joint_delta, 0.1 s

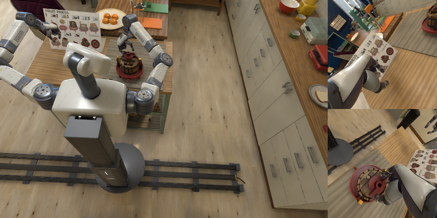R joints 78 18 -58 74 84 -102 -46, 583 -76 1091, 4 -34 -94, -15 93 -34, 36, tips 15 11 124, 16 80 126, 6 43 74, -10 40 66, -21 39 59. L joints 88 65 -75 81 97 -67 -16, 620 401 1122, 0 0 -100, -87 50 0, 16, tips 15 -25 124, 15 -69 126, 6 -44 74, -10 -40 66, -21 -39 59. Torso joints 747. Base. Camera -428 -269 2023, 51 -6 -86, 2 -100 8

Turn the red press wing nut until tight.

R521481498399497496392501i500502499m500500500r500500500l500500500 L500499500500499500501499t499501500i500500500m500500500r500500500l500500500 B500500500
